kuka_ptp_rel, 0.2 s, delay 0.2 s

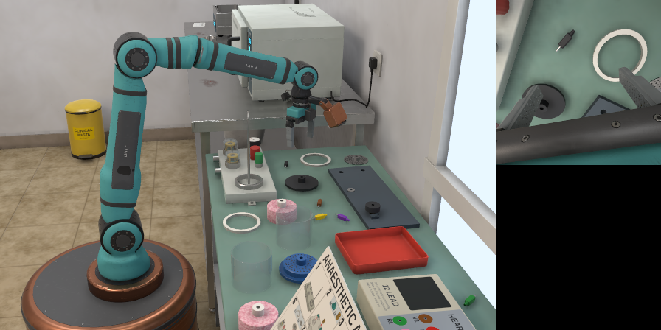R joints -23 5 101 0 74 56, 647 251 111, 0 -1 -100, 54 84 -1, 110. Base. Camera 685 -1605 849, -11 90 -41, 99 11 -1

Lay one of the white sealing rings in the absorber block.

PTP_REL {A1 -0.21, A2 3.01, A3 -1.88, A4 0.09, A5 -1.19, A6 0.39}
GRIP(110.0)
